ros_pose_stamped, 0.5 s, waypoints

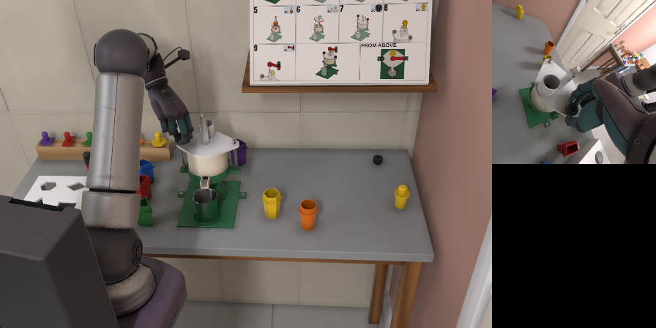R 527 65 201, -1 0 -100, -61 -79 0, 27, tips 13 25 124, 24 67 125, 6 67 125, -10 40 59, -22 39 53. Base. Camera -479 -457 952, 75 26 -61, 29 -96 -5
pose: {position: {x: 0.5272, y: 0.0648, z: 0.2007}, orientation: {x: 0.947, y: -0.322, z: -0.003, w: 0.000}}
gripper: {position: 0.0272}
thumb: {thumb_x: 0.0135, thumb_y: 0.0251, thumb_z: 0.1244}
index: {index_x: 0.0238, index_y: 0.0672, index_z: 0.1254}
middle: {middle_x: 0.0065, middle_y: 0.0673, middle_z: 0.1246}
ring: {ring_x: -0.0098, ring_y: 0.0399, ring_z: 0.0592}
little: {little_x: -0.0217, little_y: 0.0391, little_z: 0.0534}
base: {forward: 0.0000, left: 0.0000, turn_left: 0.000}

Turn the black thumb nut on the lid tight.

pose: {position: {x: 0.5269, y: 0.0647, z: 0.2013}, orientation: {x: 0.953, y: 0.302, z: -0.001, w: 0.002}}
gripper: {position: 0.0290}
thumb: {thumb_x: 0.0137, thumb_y: 0.0248, thumb_z: 0.1244}
index: {index_x: 0.0238, index_y: 0.0689, index_z: 0.1254}
middle: {middle_x: 0.0065, middle_y: 0.0687, middle_z: 0.1246}
ring: {ring_x: -0.0098, ring_y: 0.0399, ring_z: 0.0616}
little: {little_x: -0.0217, little_y: 0.0391, little_z: 0.0564}
base: {forward: -0.0003, left: 0.0003, turn_left: 0.000}
